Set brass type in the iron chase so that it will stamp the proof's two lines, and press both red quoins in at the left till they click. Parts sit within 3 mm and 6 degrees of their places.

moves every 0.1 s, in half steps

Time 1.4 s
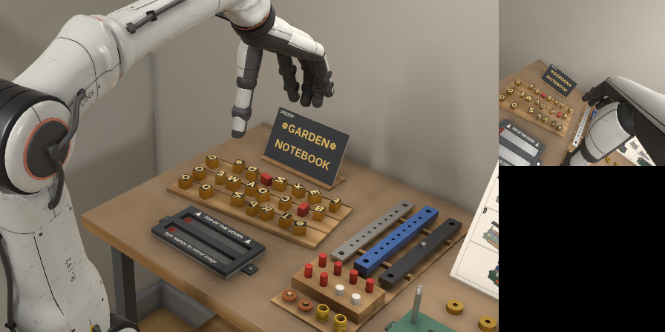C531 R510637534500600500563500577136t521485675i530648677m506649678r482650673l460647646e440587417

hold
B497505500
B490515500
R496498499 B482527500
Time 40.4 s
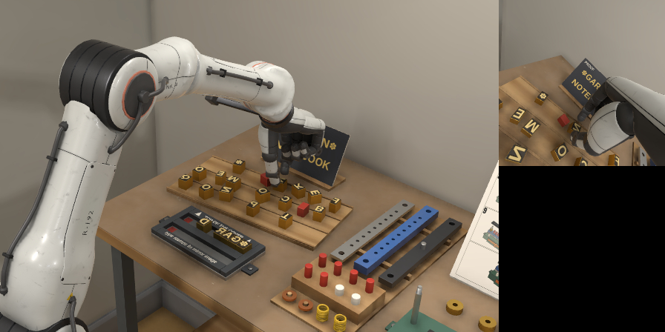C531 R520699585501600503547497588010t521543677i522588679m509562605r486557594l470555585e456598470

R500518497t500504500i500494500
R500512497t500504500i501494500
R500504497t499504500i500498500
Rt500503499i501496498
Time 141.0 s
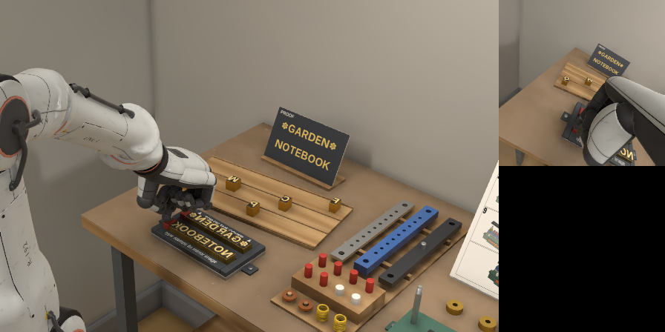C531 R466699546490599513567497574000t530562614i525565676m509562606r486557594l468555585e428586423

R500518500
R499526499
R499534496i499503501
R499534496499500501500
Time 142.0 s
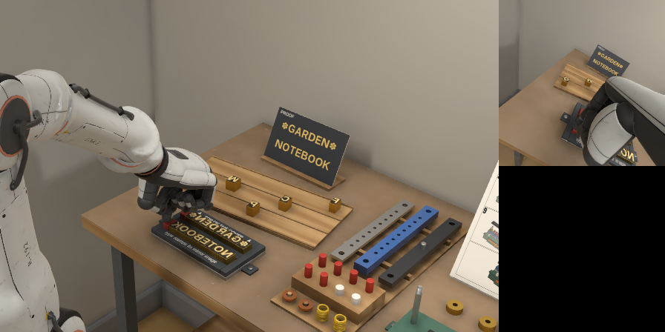C531 R466700546491599514567496574000t530562614i525564676m509562606r486557594l468555585e428586424

R501488501i498509503
R508480509i498509503
R521480521i499502500
R531490531i501497499
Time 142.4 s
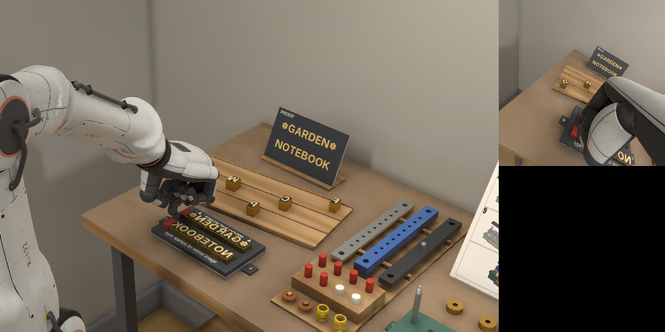C531 R468696548490599513567497574000t530563614i524573678m509562606r486557594l468555585e428586425

R531498531i501495499
R525502523i501496499
R515504513i500498499
R506508503
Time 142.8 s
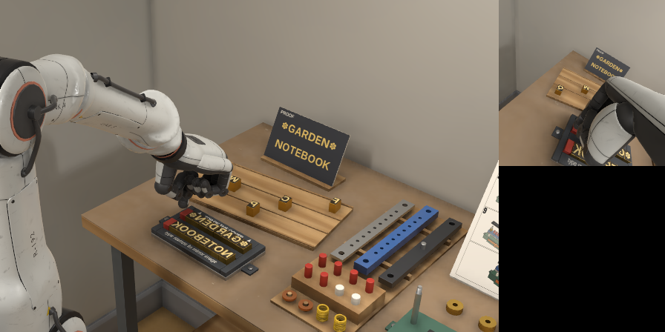C531 R473697554490599512566497575000t530563614i525566676m509562606r486557594l468555585e430586432

R501510499
R500514497
R500518497
R500520497
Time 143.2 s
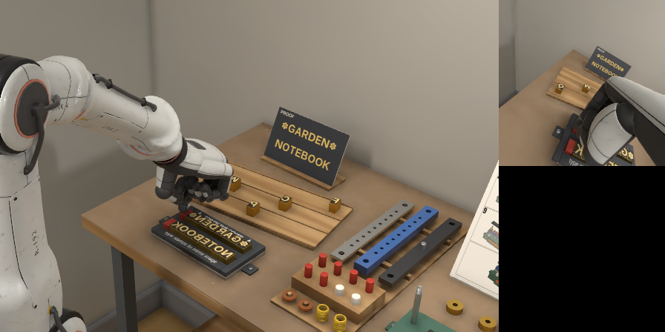C531 R473699554490599513567496575000t530562614i525564675m509562606r486557594l468555585e431586433

R500526497i500503501
R499534496i499503501
hold
Ri499505502
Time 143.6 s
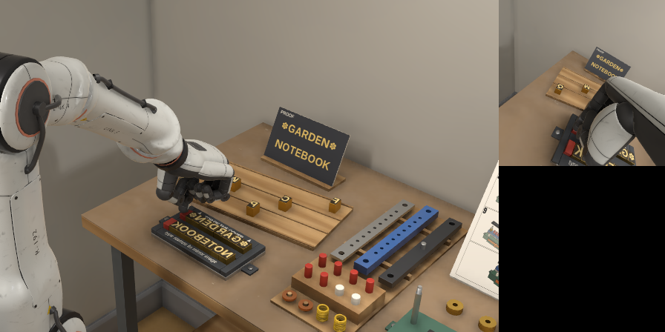C531 R474700554491599515566495575000t529561614i525562675m509562606r486557594l468555585e431586434

R496534496i499506502
Ri499507502
R494534494i499508503
R494532494
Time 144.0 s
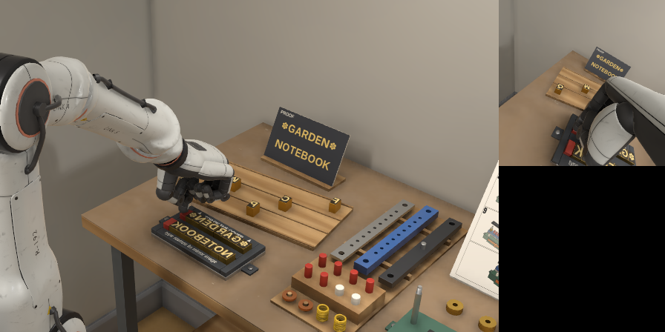C531 R474700554491599514566495575000t529561614i526561674m509562606r486557594l468555585e431586434

R497522494i498509503
R497510494i498512504
R496492496i498513504
R500472497i498513504
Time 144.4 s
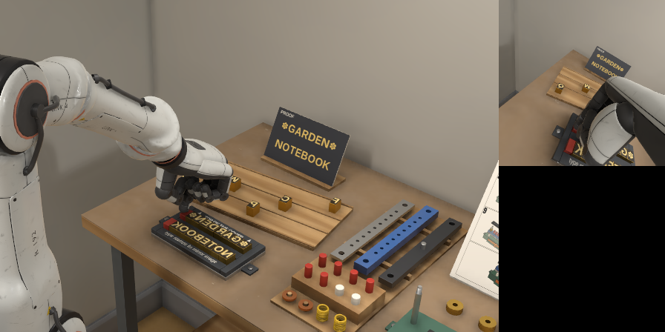C531 R473699554491599513567496574000t530562614i525566676m509562606r486557594l468555585e431586433

R516454496499500499500i499506502
R531446489i500496499
R544440485497500497500i501493498
R553434482494500494500i501494498
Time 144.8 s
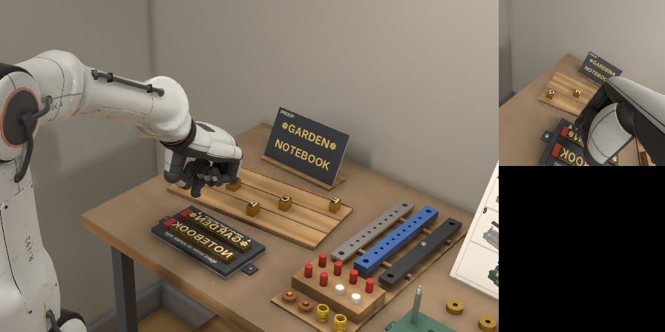C531 R479688552492599512567497574000t530563614i524571678m509562606r486557594l468555585e429586428

R557432481494502494500
R561434480494502494500i500499500
R564436480494500494500
R564438480493500493500
